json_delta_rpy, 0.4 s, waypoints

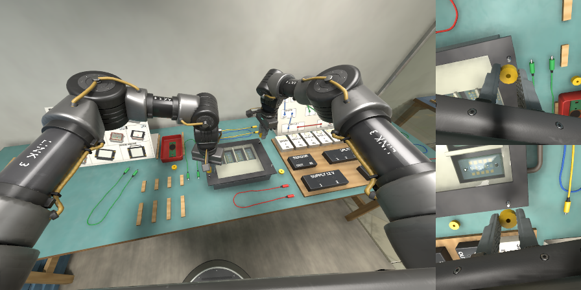R 686 -251 988, 0 0 -100, 97 24 0, 23. L 495 14 988, 0 0 -100, 29 96 0, 24. Base. Camera 129 -4 1533, 67 -3 -74, -5 -100 0

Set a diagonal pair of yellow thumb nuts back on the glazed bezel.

{"right": {"position": {"x": 0.6, "y": 0.0, "z": -13.7}, "rotation": {"roll": 0.0, "pitch": 0.0, "yaw": -0.2}, "grip": 0.17}, "left": {"position": {"x": -0.4, "y": 1.3, "z": -12.6}, "rotation": {"roll": -0.1, "pitch": 0.0, "yaw": -0.2}, "grip": 0.17}, "base": {"forward": -0.1, "left": 0.0, "turn_left": 0.0}}
